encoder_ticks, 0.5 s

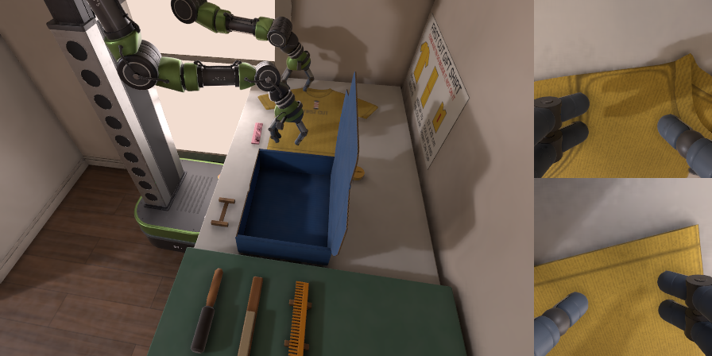R joints -16 3 84 -19 -51 -149, 535 -120 29, 0 0 -100, -99 13 0, 50, tips 0 -34 146, 12 33 146, -12 33 146. L joints -8 0 87 -16 -50 -154, 526 185 29, 0 0 -100, 98 20 0, 50, tips 0 34 145, 12 -33 147, -12 -33 147. Torso joints 739. Base. Camera 625 -883 730, -14 63 -76, 98 19 -2
1867,2085,3001,1831,1468,351,50,0,-34,146,12,33,146,-12,33,146,1961,2049,3041,1864,1475,292,50,0,34,145,12,-33,147,-12,-33,147,739,0,0,2048

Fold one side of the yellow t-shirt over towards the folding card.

1867,2087,2980,1826,1486,359,50,0,-35,145,12,33,146,-12,33,146,1962,2053,3020,1860,1493,297,50,0,34,146,12,-33,147,-12,-33,147,739,0,0,2048
